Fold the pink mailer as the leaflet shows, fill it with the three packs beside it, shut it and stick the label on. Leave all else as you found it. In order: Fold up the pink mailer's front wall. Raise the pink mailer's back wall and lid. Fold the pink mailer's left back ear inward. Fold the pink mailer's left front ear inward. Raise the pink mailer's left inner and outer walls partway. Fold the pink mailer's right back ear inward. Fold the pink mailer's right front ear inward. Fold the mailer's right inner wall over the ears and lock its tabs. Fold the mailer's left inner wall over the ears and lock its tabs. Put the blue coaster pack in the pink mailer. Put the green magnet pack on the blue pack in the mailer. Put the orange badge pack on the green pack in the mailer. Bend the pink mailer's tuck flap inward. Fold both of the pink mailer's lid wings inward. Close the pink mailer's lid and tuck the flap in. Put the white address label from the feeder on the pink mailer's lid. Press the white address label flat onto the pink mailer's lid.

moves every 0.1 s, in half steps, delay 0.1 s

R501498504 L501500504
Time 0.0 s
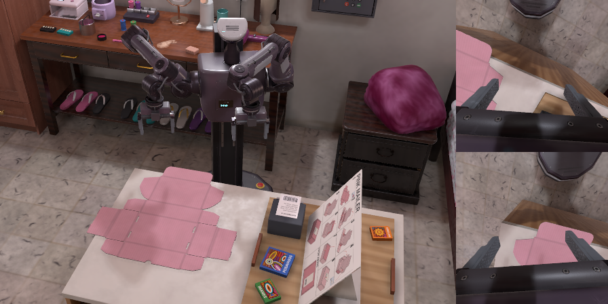C539 R432820677500600500599500511110e408753748 L523810655500600500599500511110e551752728

R501494502 L501496504
R503486501e502488495 L503486503e497490497
R503476503e501474496 L503476503e501478496
R503464503e501464496 L503464503e498468494
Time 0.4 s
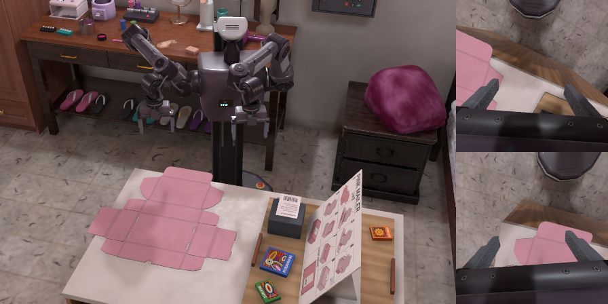C539 R432818677500600500599500511110e408752748 L523808655500600500599500511110e550751729

R501454504e502458495 L501456504e490464497
R501446502e508454497 L501448502e484460502
R501448502e508454497 L501450502e487462500
R501456504e502458495 L503456503e495462498
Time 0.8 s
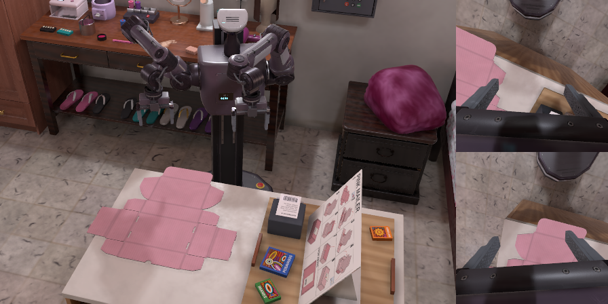C539 R432808677500600500599500510110e409743749 L523798655500600500599500510110e549743729

R503458503e501460496 L503460503e499462496
R503458501e502460495 L503458503e497462497
R503458501e502458495 L501458504e497462497
R501458504e501458496 L501458504e496462495
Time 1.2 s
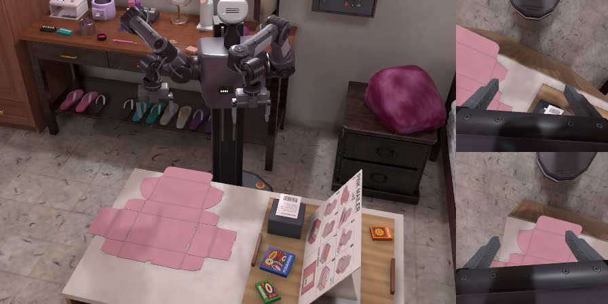C539 R432798677500600500599500511110e409734749 L523788655500600500599500511110e549733729

R501458504e501460496 L501460504e498462494
R503460503e501460496 L501460504e499462496
R503458503e502460495 L503458503e497464497
R501460502e501460496 L503460503e498464494
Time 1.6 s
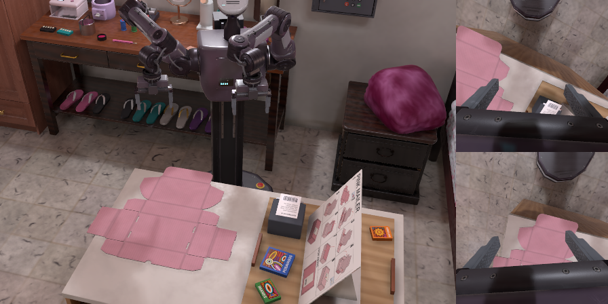C539 R432789677500600500599500511110e409724749 L523779655500600500599500510110e549724729

R501460502e501460496 L503460503e498464494
R503458503e502460495 L503460503e496464495
R503458503e502460495 L501460504e497464497
R501466504e497464492 L501468504e504464492
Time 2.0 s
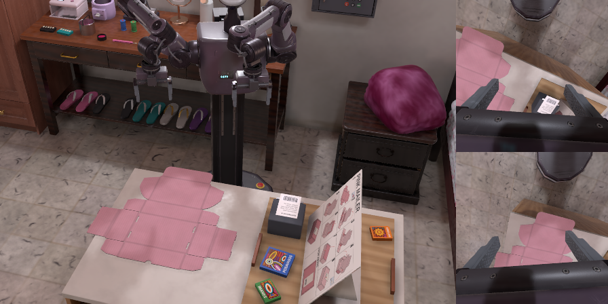C539 R432780677500600500599500511110e409715749 L523770655500600500599500511110e549715729

R501478504e494472494 L503478503e509472490
hold
hold
L501500504
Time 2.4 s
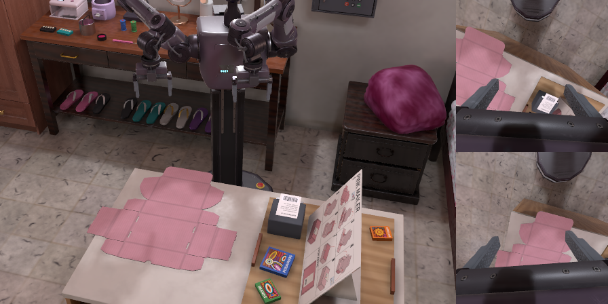C539 R432777677500600500599500511110e407710748 L523767655500600500599500510110e551708728

hold
hold
R503496503
B504497500
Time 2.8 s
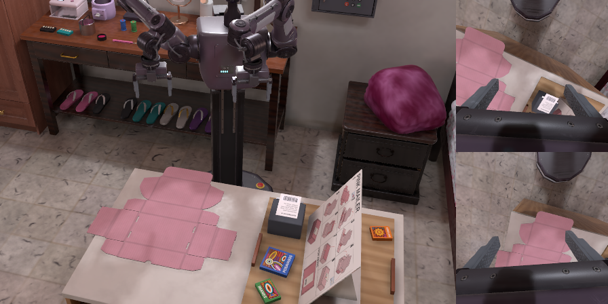C539 R432776677500600500599500511110e408710748 L523766655500600500599500511110e551708728

B512492501
B522485502
B531479503
B538475504
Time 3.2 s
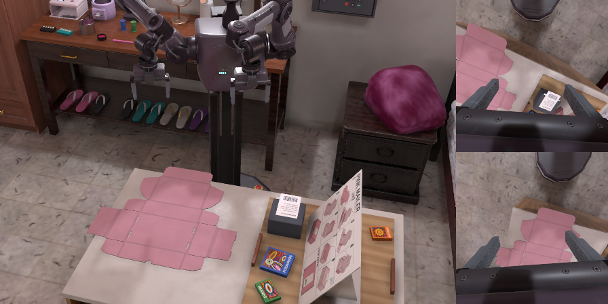C539 R430776670500600500599500511110e405710742 L520766649500600500599500511110e548709723

B542472504
B545470504
B545470504
B544470504
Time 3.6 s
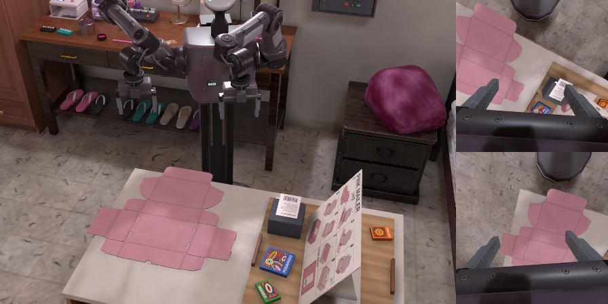C539 R419777647500600500599500512110e395710721 L510767627500600500599500512110e538709704

B542472504
B537475504
B531480503
B523485502
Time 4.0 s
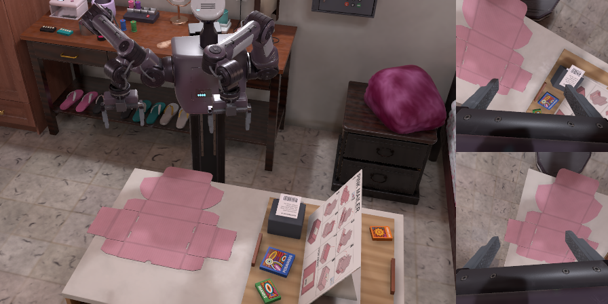C539 R411777627500600501599500513110e385710701 L502767607500600501599500513110e529708685

B513491501
B504497500
hold
hold
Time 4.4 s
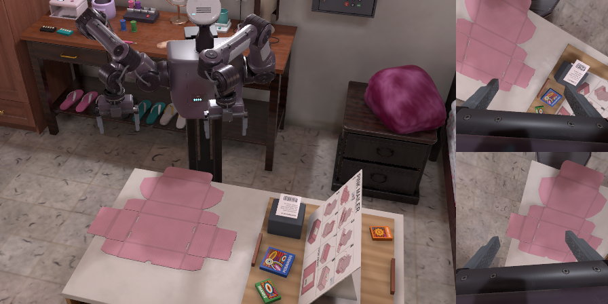C539 R409776622500600500599500514110e382710693 L500766603500600500599500514110e526708678

hold
hold
hold
hold
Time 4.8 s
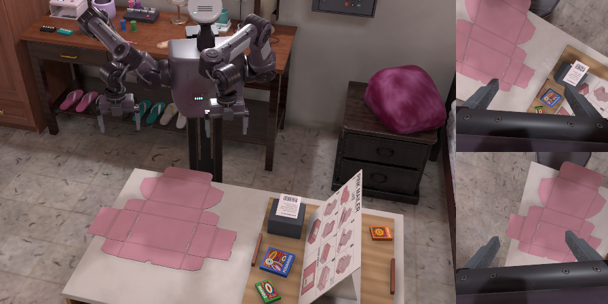C539 R409776622500600500599500514110e382710693 L500767603500600500599500514110e526709678

hold
hold
hold
hold
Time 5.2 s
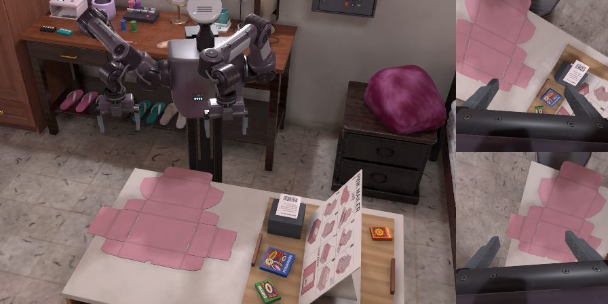C539 R409776622500600500599500514110e382710693 L500766603500600500599500514110e526708678

R497500499
R492496496497502497500
R485492495494504494500
R476492494493506492500
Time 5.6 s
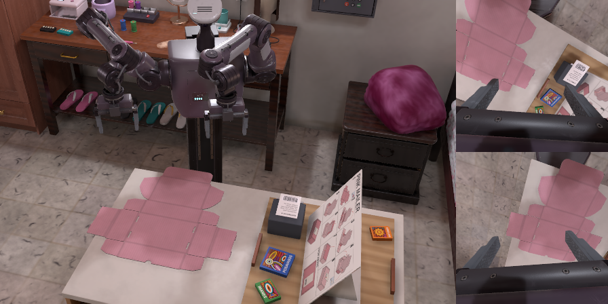C539 R407776621502600499599498513110e381710693 L500767603500600500599500514110e526709677

R468492488490506491500
R460492483487508488500
R452494479486508484500
R446498479485510482500
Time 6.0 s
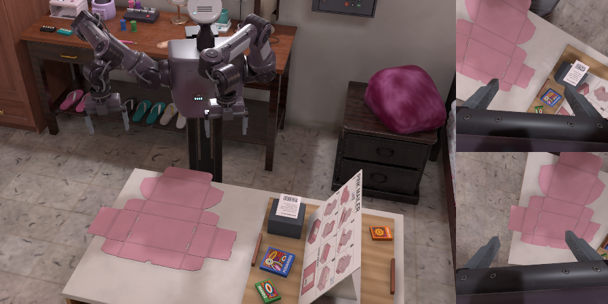C539 R399775617511599490599490508110e375715697 L500766603500600500599500514110e526708678

R441502477483510483500
R436510476483510481500
R434520475482512479500
R435532472484510478500
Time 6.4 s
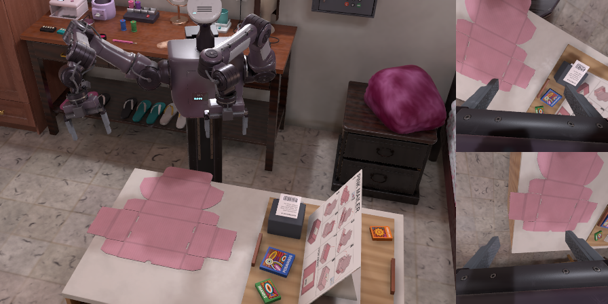C539 R385776612525594476597475502110e365726701 L500766603500600500599500514110e526708677

R439546471484508480500
R447560466485508482500
R461574461487506481500e469586484
R478584457490502483500e475592471
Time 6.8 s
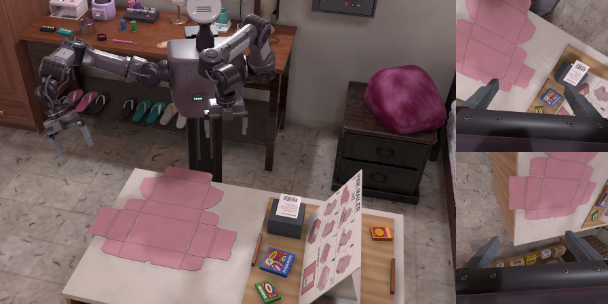C539 R371788604537585464592460500110e355743702 L500766603500600500599500514110e526708677

R497592450491498486500e483590459
R518598443492492490500e491588446
R540600439493488492500
R560598436494486496500e512582428
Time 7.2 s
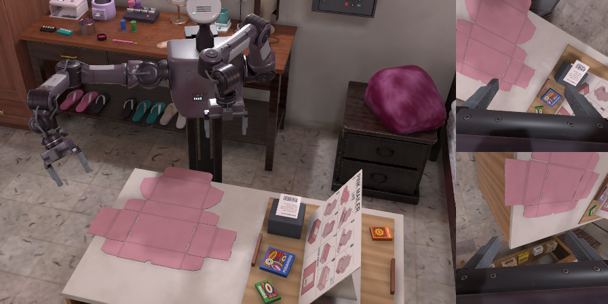C539 R372810591548578460587450507110e352763694 L500766603500600500599500514110e526708677

R578588432494482502500e524566417
R593574428493478509500e535554407
R605564431492474513500e544540404
R611556435493472517500e554522406
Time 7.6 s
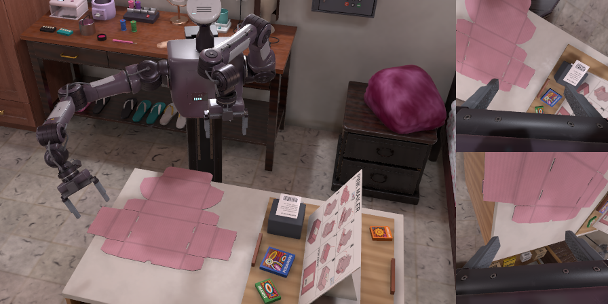C539 R390829575552578465585453522110e356778676 L500766603500600500599500514110e526709677

R609538438489470523500e559510404
R604524441487468528500e566500411
R596512447484466533500e568482416
R584500449484466538500e573472425
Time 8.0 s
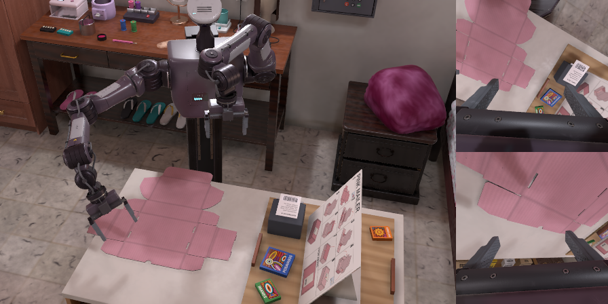C539 R413838560545584470584472547110e369780656 L500766603500600500599500514110e526708677

R570490454481466541500e570464435
R555484459481464543500e570456445
R538478465481464543500e563456456
R522474473483466542500e554460468
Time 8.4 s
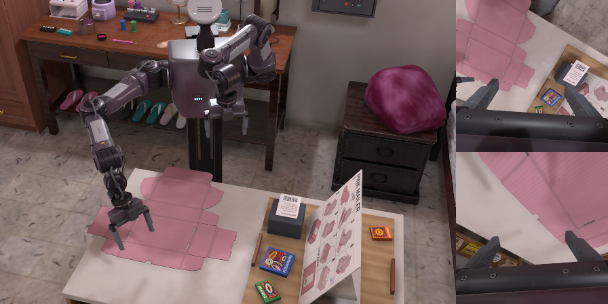C539 R428836549525591468571506571110e383772642 L500766603500600500599500514110e526708677

R509474478485468541500e550464474
R500476483488470538500e544466480
R495478487489474536500e537468485
R492478488492476532500e536472487
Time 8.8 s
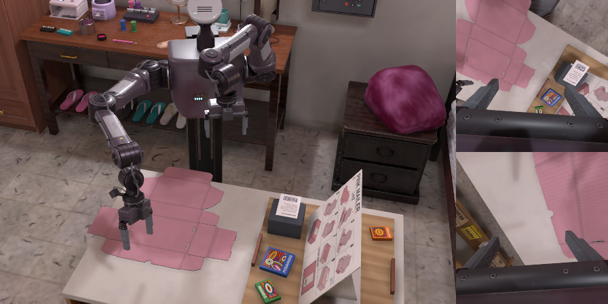C539 R429831543505592462546532583110e393763637 L500766603500600500599500514110e526708677

R491478493495480527500
R490482495495484523500
R492486496496488518500
R496488499498494511500
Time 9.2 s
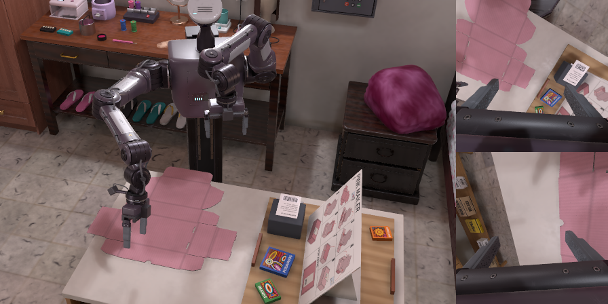C539 R426827541492591458525542587110e397758635 L500766603500600500599500514110e526708677

R498492501500498506500
hold
hold
hold
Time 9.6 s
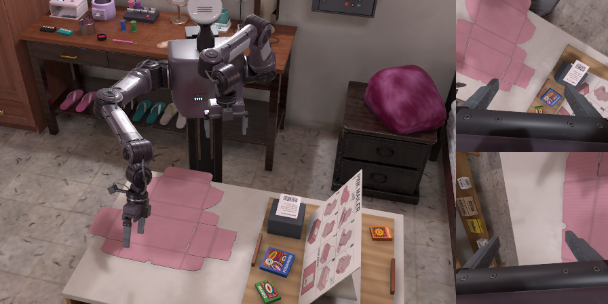C539 R426826540489590458522543587110e399757635 L500766603500600500599500514110e526708677

hold
hold
R503498508
R503496508
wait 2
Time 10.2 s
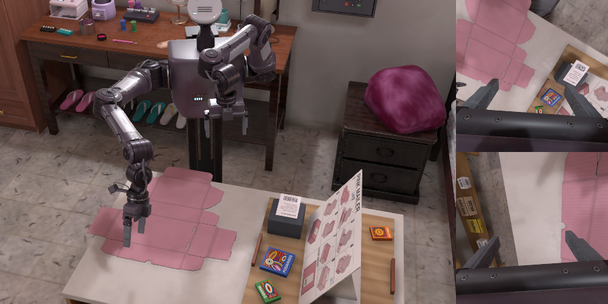C539 R426826541489590458522544587110e398757635 L500766603500600500599500514110e526708677

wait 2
L503502503500504500500
L508508504500510500500
L512514504502514499500
L518518502502520499500
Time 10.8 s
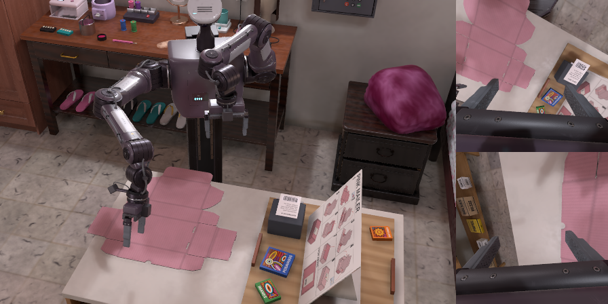C539 R426826541489590458522543587110e399757635 L500767603500600500600500510110e527708677

L519522500502528499500
L522528501502534499500e515510482
L524532502501540497500e518514479
R501498504 L524538502504546499500e520514480
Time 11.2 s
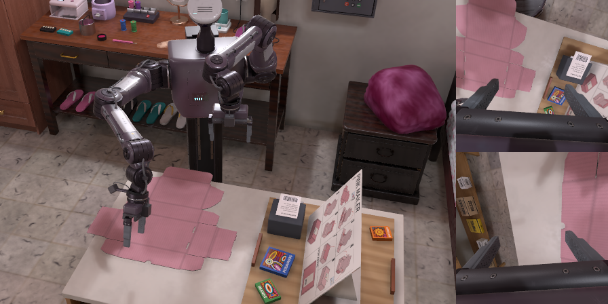C539 R426826541489590458522543587110e399757635 L504772602502600502599499489110e531709676

L527540503504552499500e524514479
L529544503504556499500e529516479
L529548503502560499500e531516480
L527550505503566501500e533520480
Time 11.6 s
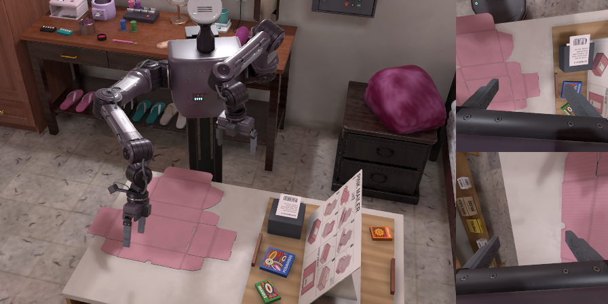C539 R426826541489590458522543587110e398757635 L510782602504600504587498451110e537711672

L528550507503568501500e535522479
L525552506503572501500e537522478
L524552506503574501500e538524480
L520552508501578502500e540528481
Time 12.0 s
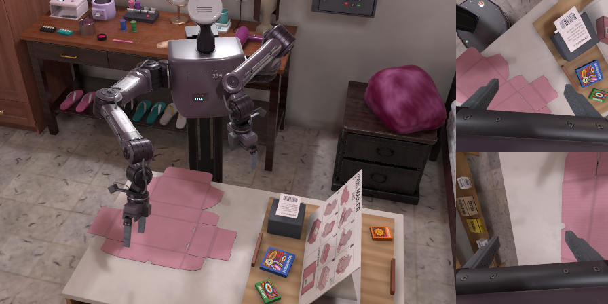C539 R426826541489590458522543587110e398757635 L515793602505600504551500414110e547715669

L518550508499578503500e543530485
L518548508499578503500e541530485
L516546509497580503500e542532487
L512546510494580502500e543532489
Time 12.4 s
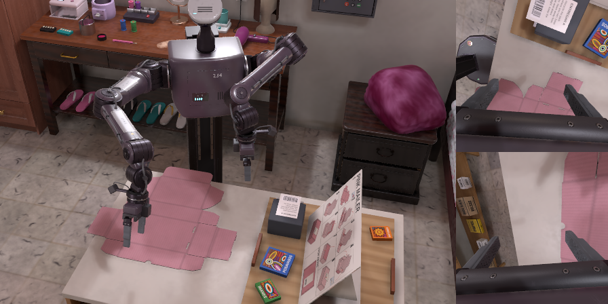C539 R426826541489590458522543587110e398757635 L519805603505600500492501400110e557721666

L510542509494578500500e539534490
L508538510494574500500e538534493
L508534510492572501500e537534495
L505530509491570499500e535532498
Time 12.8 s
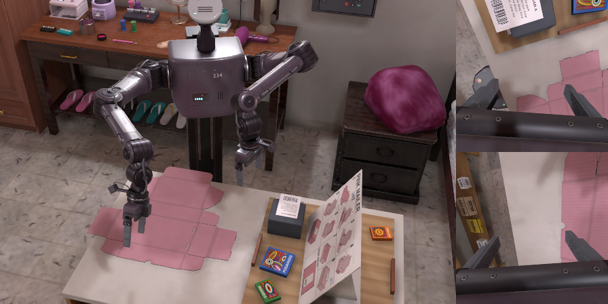C539 R426826541489590458522543587110e398757635 L521815605502600494437497422110e567728665

L503526508489566498500e533532499
L503524508489560498500e532530499
L503520508489556498500e528528501
L503516508490552495500e524528502
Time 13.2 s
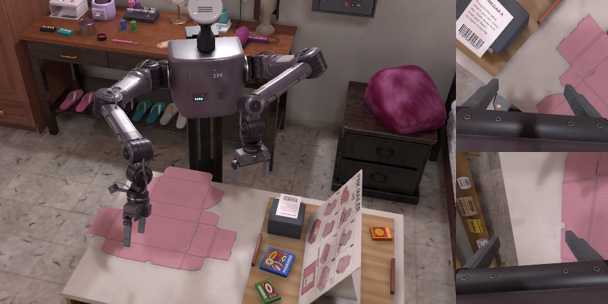C539 R426826541489590458522543587110e398757635 L522821606499599486407493464110e576734666

L502514506490548495500e522526503
L502510506490542495500e520522503
L502508506490536495500e518520502
L502506506490530495500e513518502
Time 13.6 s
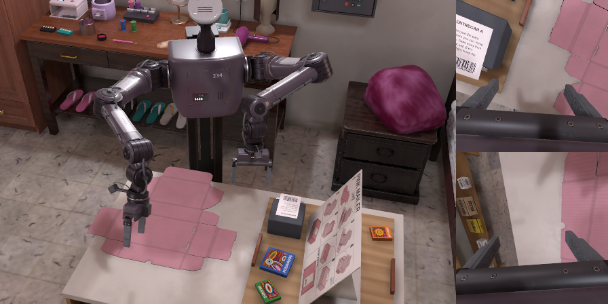C539 R426826541489590458522543587110e398757635 L522825607495598479400496501110e582739667

L501504504492524496500
L499502503495518498500
L501502504495512498500e506512500
L501500504497508499500
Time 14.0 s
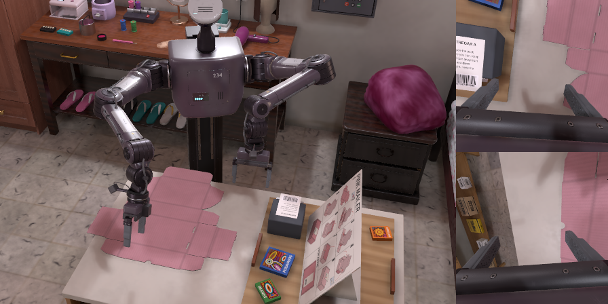C539 R426826541489590458522543587110e398757635 L522826607494596474402499521110e584741668

hold
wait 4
L501498504
hold
hold
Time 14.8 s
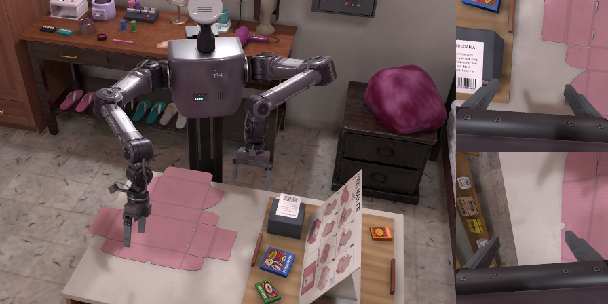C539 R426826541489590458522543587110e398757635 L523826607493596474403500524110e585743669

R499518504500498500478 L482518492500500500478
R499536504498498501460 L463538479500500500460
R498544501497500499460 L456544473500500500460
R498544501499500498460e507514495 L456542473498500501460
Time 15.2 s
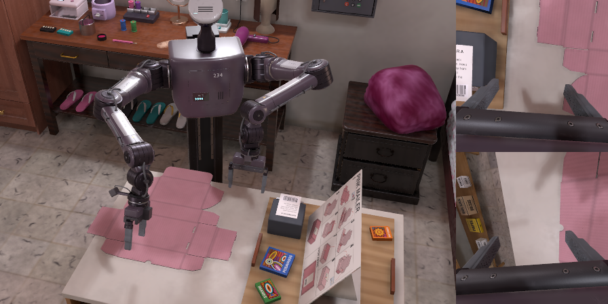C539 R426831541489590457521544587110e398759635 L518832604493596474403500524102e582744665

R499542503e512516492 L458542477498500501460
R501538504500500500460 L460540476498500501460
R501540504500500500460 L460540476500500500460
R501542504498500501460 L458542477500500500460
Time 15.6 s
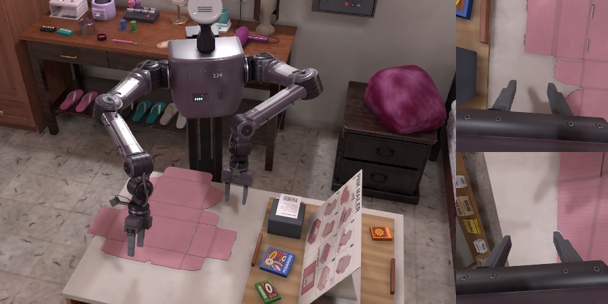C539 R426841541490590457522544587063e398762635 L508841598493596473403500524044e572749656

R501544504498500501460 L460542476498500501463
R499538504500500500460 L462540477
R501520504 L478522487
R501504504 L495504498
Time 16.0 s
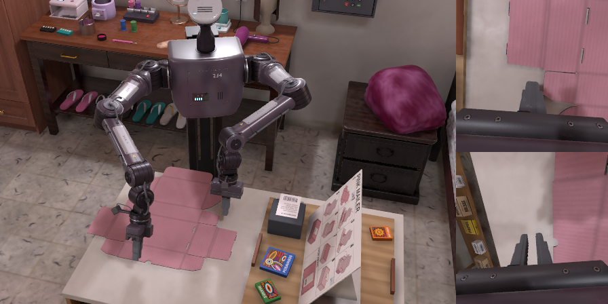C539 R426850541490590457522544587005e398767634 L499851592493596473403500524000e562755650

hold
hold
hold
hold
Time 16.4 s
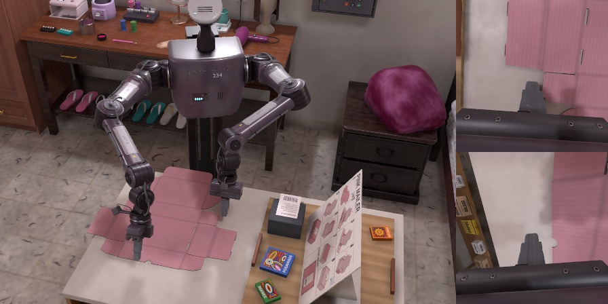C539 R426850541490590457522544587000e398768634 L499851592493596473403500524000e561756649

R501500502
R501498502
hold
hold
hold
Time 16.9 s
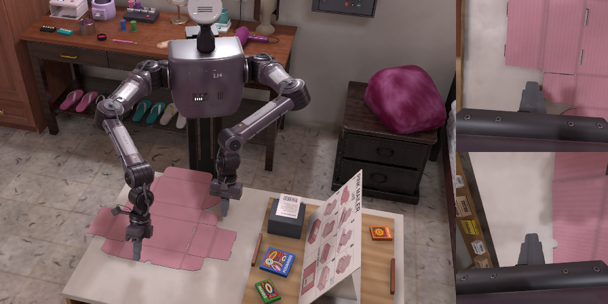C539 R426850541490590457522544587000e398768634 L499851592493596473403500524000e561756649

R502520506 L499522503
R501542510501500502500 L495544504
R501540510 L495542504
R503524508 L497528503
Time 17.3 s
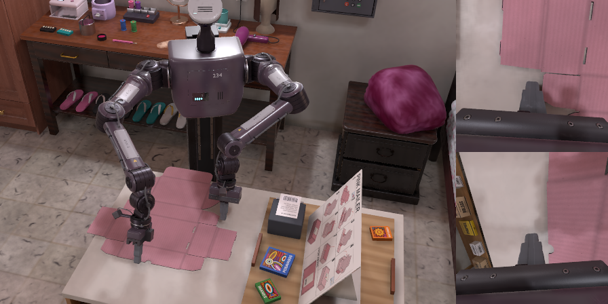C539 R426856542489590458521544587000e399770634 L498857592493596473403500524000e560759649

R503516508 L498520505
R501514510 L498518505
hold
R501506504 L499514504502502499500
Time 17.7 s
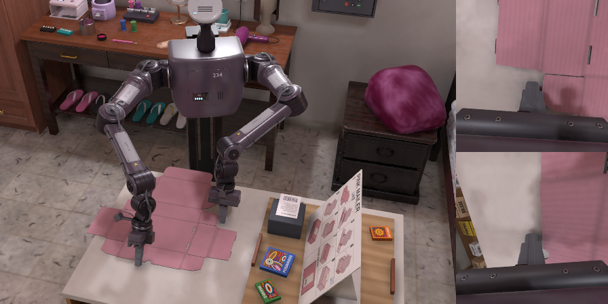C539 R426860542489590457521544587000e399772634 L497860592493596472403500524000e559761648

hold
hold
R503504509 L493508505503500501500
R504502518502500499500 L489504510
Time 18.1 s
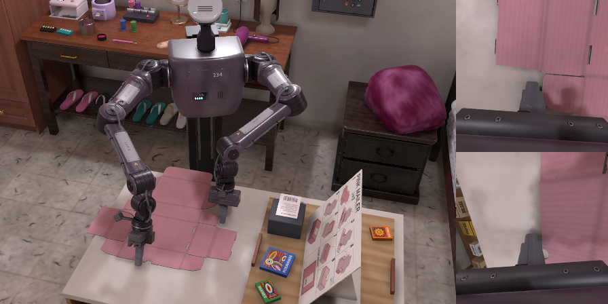C539 R426860543489589457521545587000e399773634 L497860592494596472403501524000e558761648

R509502537512500498500 L492504531504500501500e498494501
R513504559521500494500e504490499 L496504554506502500500e500496500
R515504577525500493500 L508504576508502499500
R515504588528500494500 L516504588509500501500
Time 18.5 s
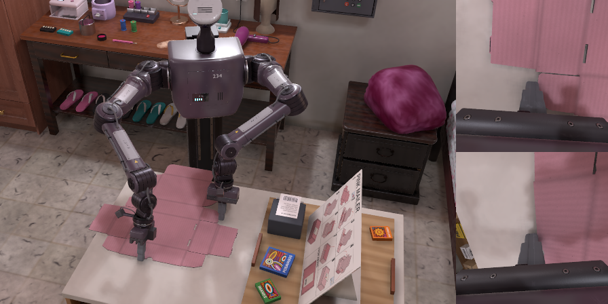C539 R428860550492593465523536590000e397771635 L496860598494596474403501524000e559760648

R517504589528498494500 L522504590511500500500
R517504583526500495500 L520504586512500498500
R515504573526500495500 L516504575511500496500
R513504561525500493500e509494495 L515502560509502497500
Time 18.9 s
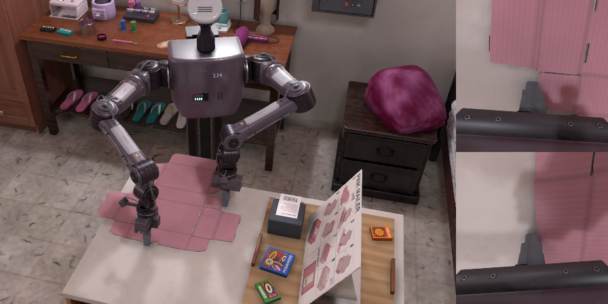C539 R431860568496598483524517596000e393770636 L500860616495598479403500524000e566759651

R506500536518500496500e514490493 L511490536
R503494514e514490493 L502478512504504501524
R501490502 L465476498501510502500
R501488496 L426480495494518502540
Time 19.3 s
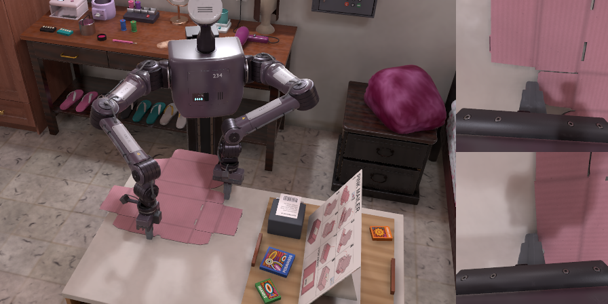C539 R432860573498600493524507597000e394768636 L501857622495598482404500527000e569758652

R499490496 L405486496492522503540e432492476
R497488497 L398486494492524503540
R500490500502496499500 L399486496491526503539
R503492501506490498500e523488492 L401486497491524505540
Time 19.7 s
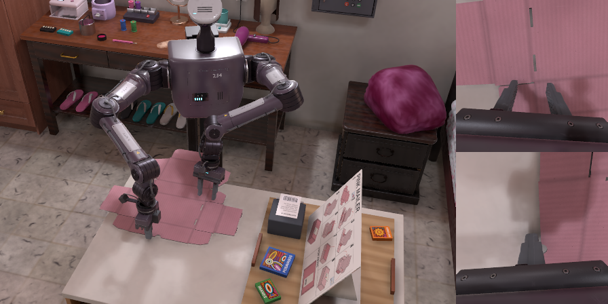C539 R432858572498600494524507597000e394767636 L479854620489597479410500544055e555756648

R504492501508486499500e528492488 L402486494491524505534
R504492501508486499500e528500488 L409486496491524505500
R501498504506492500500 L444492499495514504500
R499502504
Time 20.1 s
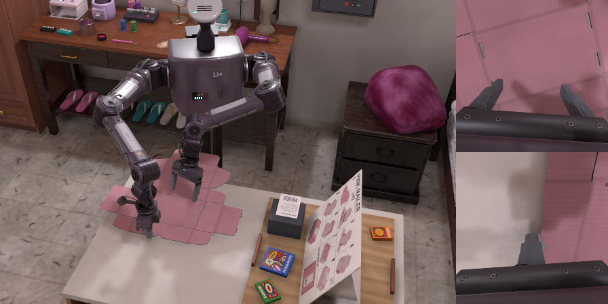C539 R432857572500600500514500599000e398765634 L458852619482595475419500559096e539755645

hold
L503498503
hold
hold
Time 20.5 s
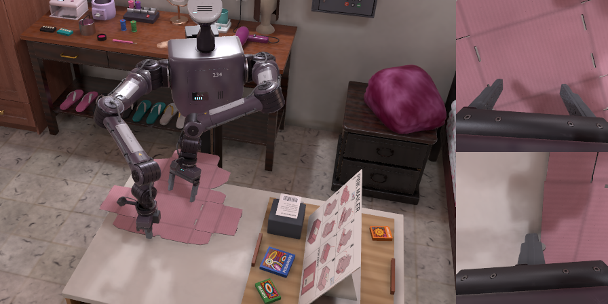C539 R432857572499600500514500599000e399765634 L458852619481595475419500559096e538756645

R499498503 L502528499500502500500
R498498501 L502554499
R498498501500502500500 L502550499
L503532501
